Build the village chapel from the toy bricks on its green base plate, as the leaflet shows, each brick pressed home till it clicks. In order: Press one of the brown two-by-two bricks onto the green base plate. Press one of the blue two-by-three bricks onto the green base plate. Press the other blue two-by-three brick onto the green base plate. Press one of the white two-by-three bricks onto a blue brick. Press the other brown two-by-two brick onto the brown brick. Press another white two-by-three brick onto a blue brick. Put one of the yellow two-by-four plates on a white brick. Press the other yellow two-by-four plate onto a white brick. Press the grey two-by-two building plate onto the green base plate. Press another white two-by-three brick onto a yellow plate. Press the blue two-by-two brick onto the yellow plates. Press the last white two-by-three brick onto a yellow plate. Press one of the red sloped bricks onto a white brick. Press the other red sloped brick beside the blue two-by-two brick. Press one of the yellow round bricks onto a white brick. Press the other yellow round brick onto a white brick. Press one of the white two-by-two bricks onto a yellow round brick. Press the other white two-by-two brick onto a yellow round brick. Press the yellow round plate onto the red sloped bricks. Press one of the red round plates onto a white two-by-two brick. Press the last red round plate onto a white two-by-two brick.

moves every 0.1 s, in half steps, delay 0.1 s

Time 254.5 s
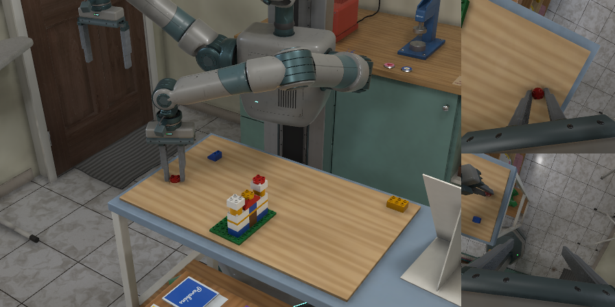C531 R397693695500600500409500540128e394645777 L448755628500600500400500506033e531669624

hold
hold
hold
L504484499500500500490
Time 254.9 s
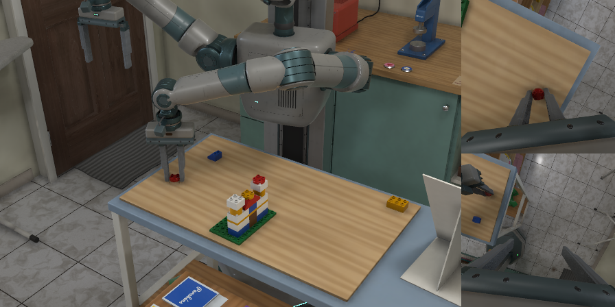C531 R397693695500600500409500540128e394645777 L448755628500600500400500506031e531669624

L506464497500502500490
L515434482500508500490
L529412463500518500500
L544408441500524500500
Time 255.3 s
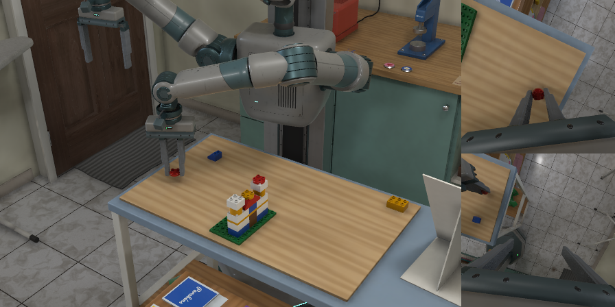C531 R397693695500600500409500540128e394645777 L449747626500600500400500509030e533667625

L554418425500526500500e550476484
L562434414500526500500
L565444409500526500500
L569454405500526500500
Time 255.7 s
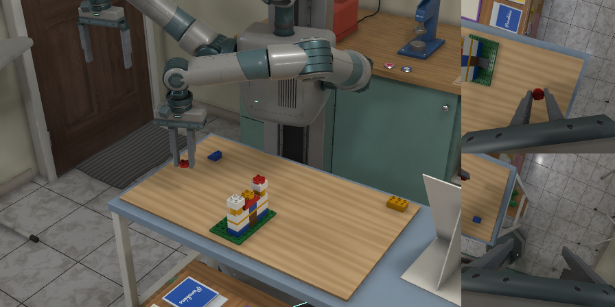C531 R397693695500600500409500540128e394645777 L458733612500600500403500525030e542662622

L570462403500524500500
L572470400500524500500
L572476398500526500500
L572482398498526500500
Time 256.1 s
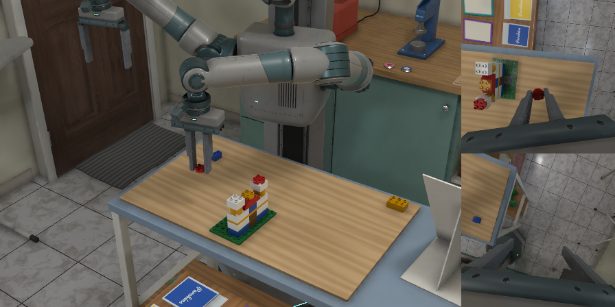C531 R397693695500600500409500540128e394645777 L471727594499600501408499540030e552663617

L574486398498526498500
L574488398498526498500
L572492400498524500500
L562498414498520500500
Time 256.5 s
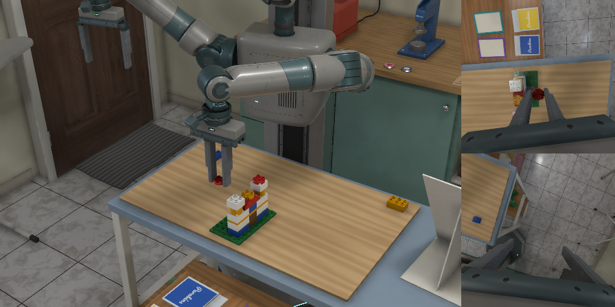C531 R397693695500600500409500540128e394645778 L483724575500600500416500555030e559666613

L549502434498516500500
L529502461
L514500484
L506500497500502500500
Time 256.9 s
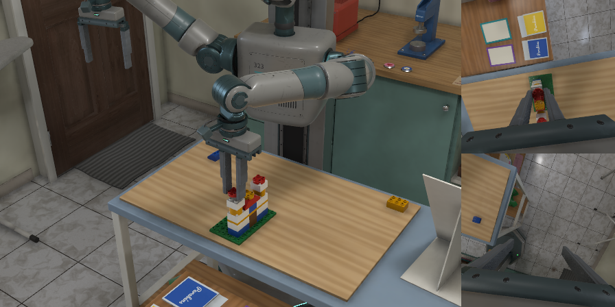C531 R397693695500600500409500540128e394645778 L491725564499600500421499562030e562670611

hold
hold
L502502502
L503506504
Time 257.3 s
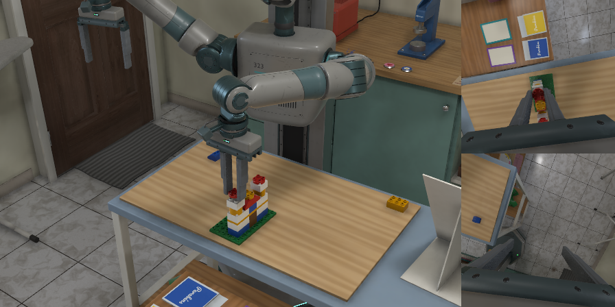C531 R397693695500600500409500540128e394645778 L491725564499600500422499562030e562670611

L503510504
L502510502
L502508502
L501504504
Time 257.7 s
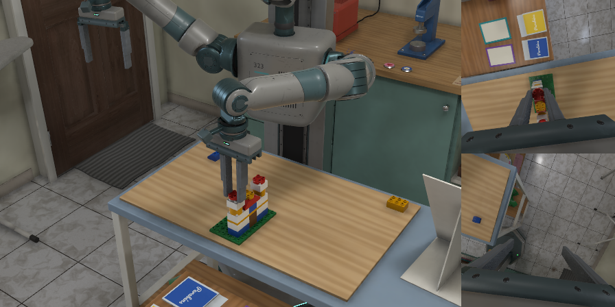C531 R397693695500600500409500540128e394645778 L491727564500600500422500562030e562671610

L500500502
L502500498
L506500497
L510500499
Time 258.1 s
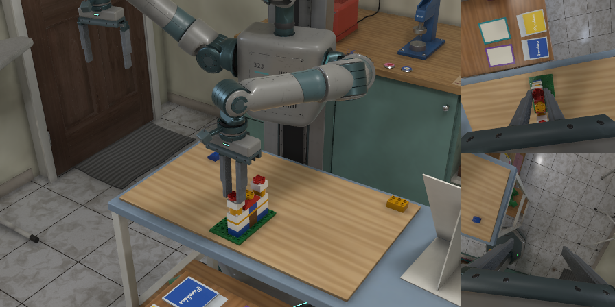C531 R397693695500600500409500540128e394645778 L491727564499600500422499562030e562671610

L509500503
L507500507
L501498506
L497500505
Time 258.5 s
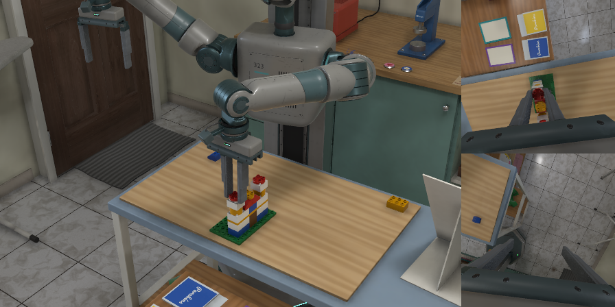C531 R397693695500600500409500540128e394645778 L491727564499600500422499562030e563671610

L498504502
L502508500
L504516499
L504522499500500500500
